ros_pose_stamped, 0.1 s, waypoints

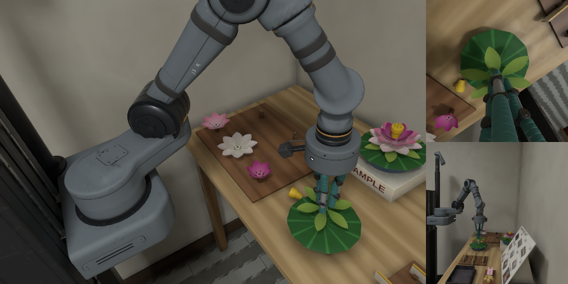R 470 -157 108, 0 1 -100, 4 -100 -1, 16. Base. Camera 107 -494 699, 27 73 -62, 88 -45 -15
pose: {position: {x: 0.4698, y: -0.1569, z: 0.1078}, orientation: {x: -1.000, y: -0.022, z: 0.002, w: 0.003}}
gripper: {position: 0.0157}
base: {forward: 0.0000, left: 0.0000, turn_left: 0.000}

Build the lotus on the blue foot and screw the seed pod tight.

pose: {position: {x: 0.4687, y: -0.1570, z: 0.1073}, orientation: {x: -1.000, y: -0.023, z: -0.003, w: 0.003}}
gripper: {position: 0.0154}
base: {forward: -0.0001, left: 0.0003, turn_left: 0.000}
